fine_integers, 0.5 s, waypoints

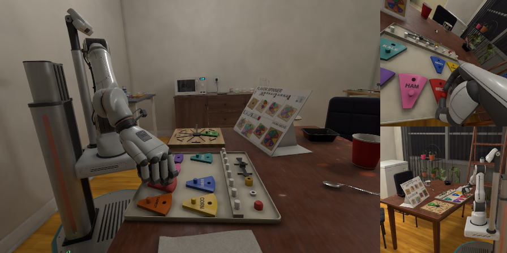R 250 -523 13, 1 1 -100, 67 -74 0, 11, tips 24 43 155, 25 90 156, 9 61 105, -14 57 94, -30 56 84. Base. Camera 214 -1045 336, 27 93 -26, 96 -29 -4
25013,-52344,1271,-29279,-11214,-166,1106,2391,4314,15499,2463,8972,15645,926,6127,10489,-1434,5719,9397,-3034,5578,8421,0,0,0

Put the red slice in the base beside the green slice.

25049,-52263,1046,-29269,-11188,-83,517,2391,4814,15499,2468,8459,15723,905,6170,10422,-1446,5753,9355,-2989,5584,8424,0,0,-1
